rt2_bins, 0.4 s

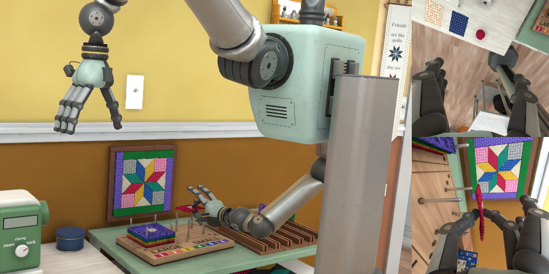R 537 -193 122, 98 -18 -13, 13 -2 99, 0, tips 0 -9 145, 23 78 145, 0 9 146, -23 78 145. L 341 445 484, 0 0 -100, 0 -100 0, 126, tips 0 76 145, 23 -74 147, 0 -74 147, -23 -74 147. Base. Camera -561 1167 635, 61 -78 -14, -77 -63 8

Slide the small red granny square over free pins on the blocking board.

0 128 128 115 124 112 130 255 128 128 128 128 128 128 128 128 128 128 128 128 128 128 128 128 128 128 0 128 128 128 128 128 128 128 128 128 128 128 128 128 128 128
